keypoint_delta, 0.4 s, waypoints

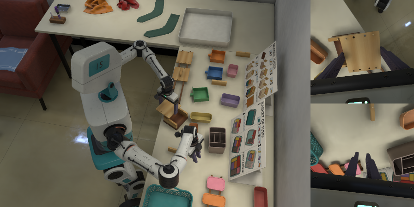R 130 1554 714, 18 98 -11, 61 -2 79, 24. L -23 1572 1082, 0 100 1, -76 -1 65, 111. Base. Camera 2470, -6 81 58, 100 7 0

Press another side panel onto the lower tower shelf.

R544504397520495485518495486 L500500501510499491490499509 B499500500
